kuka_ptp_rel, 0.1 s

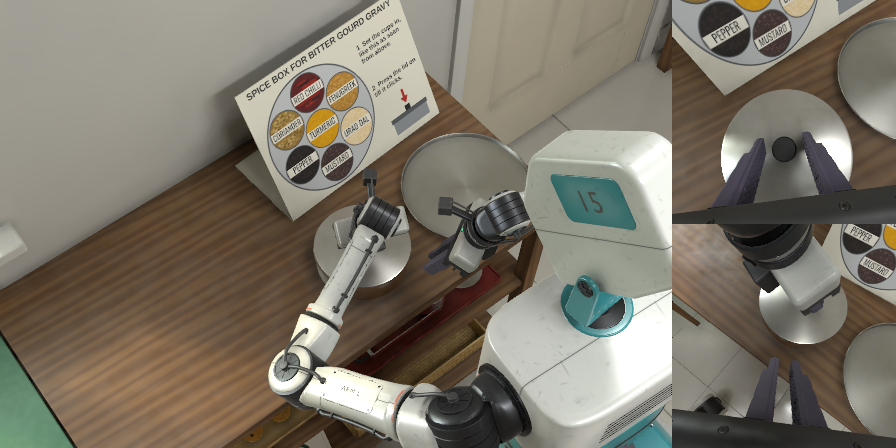R joints 59 18 -67 122 -133 100 53, 408 18 140, 37 25 -90, 56 -83 0, 16. L joints 58 27 -64 99 46 -85 -137, 555 80 83, 41 -13 -90, -31 -95 0, 52. Torso joints 334. Base. Camera -332 661 1785, 46 -27 -84, -54 -84 -2

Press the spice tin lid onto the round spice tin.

L: PTP_REL {A1 -0.01, A2 0.03, A3 0.01, A4 0.14, A5 -0.07, A6 0.01, A7 0.09}
